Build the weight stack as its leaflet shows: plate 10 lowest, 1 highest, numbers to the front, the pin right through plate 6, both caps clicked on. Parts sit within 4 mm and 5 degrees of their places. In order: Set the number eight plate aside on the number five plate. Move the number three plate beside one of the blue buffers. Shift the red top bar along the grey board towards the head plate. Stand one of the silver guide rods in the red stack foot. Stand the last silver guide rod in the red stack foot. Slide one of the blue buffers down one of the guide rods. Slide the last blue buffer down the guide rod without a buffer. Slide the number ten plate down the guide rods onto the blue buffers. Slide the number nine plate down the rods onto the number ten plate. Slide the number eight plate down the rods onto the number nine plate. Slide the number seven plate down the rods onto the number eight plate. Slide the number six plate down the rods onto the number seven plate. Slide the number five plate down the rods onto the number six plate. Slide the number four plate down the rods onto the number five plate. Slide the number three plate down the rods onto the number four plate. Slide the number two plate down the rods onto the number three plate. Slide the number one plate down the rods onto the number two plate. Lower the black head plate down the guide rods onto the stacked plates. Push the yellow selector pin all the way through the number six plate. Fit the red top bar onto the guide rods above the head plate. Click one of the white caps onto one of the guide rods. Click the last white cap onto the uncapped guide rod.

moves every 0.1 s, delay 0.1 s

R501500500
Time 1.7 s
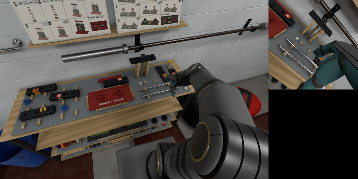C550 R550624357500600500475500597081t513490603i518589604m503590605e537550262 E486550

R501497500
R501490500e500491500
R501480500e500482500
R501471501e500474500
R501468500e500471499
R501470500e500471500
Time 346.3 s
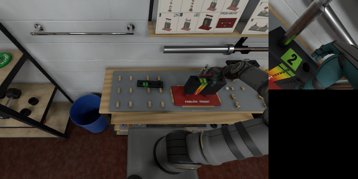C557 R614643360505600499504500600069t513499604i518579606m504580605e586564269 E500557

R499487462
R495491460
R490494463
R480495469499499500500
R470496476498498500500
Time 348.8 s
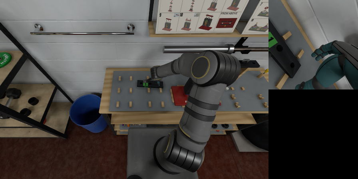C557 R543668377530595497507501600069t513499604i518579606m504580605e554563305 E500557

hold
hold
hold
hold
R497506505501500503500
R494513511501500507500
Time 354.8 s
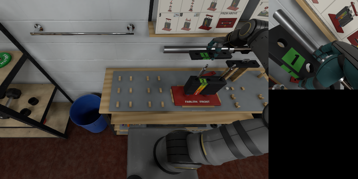C557 R602607372501600501501499600049t512508604i518568605m504570605e585563269 E500557

R531483480
R519489487
R510493492
R502496496
hold
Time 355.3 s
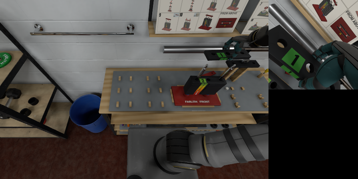C557 R614602365500600501500499600049t511508604i518568605m504571605e588566266 E500557

Rt506543485
hold
hold
hold
hold
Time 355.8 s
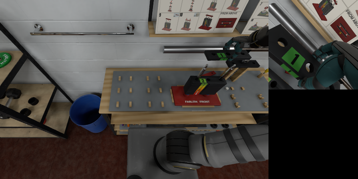C557 R614602365500600501500499600048t513508604i518568605m504570605e588566266 E500557

R498495498
hold
hold
R498495499
R498495499
Re503503499
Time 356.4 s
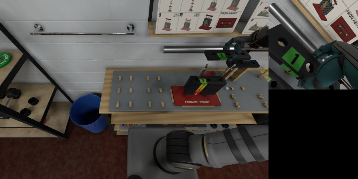C557 R614602365500600501500499600048t513508604i518568605m504570605e588565266 E500557

hold
R498500496
R497507492499502499500
R496514489499503499500
R496517488499503499500
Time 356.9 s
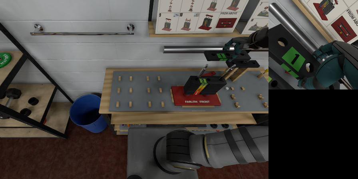C557 R614603364500600501500499600048t513508604i518568605m504570605e588566265 E500557

R497519491499503499500
R498520494
R498523497
R498528498500500500500
R499530499
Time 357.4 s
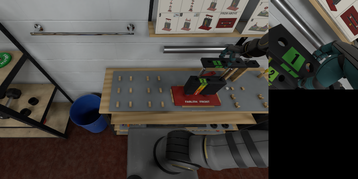C557 R614612361502600499504501600048t513508604i518568605m504570605e588565261 E500557

R499529500
R498522500
R498512499
hold
hold
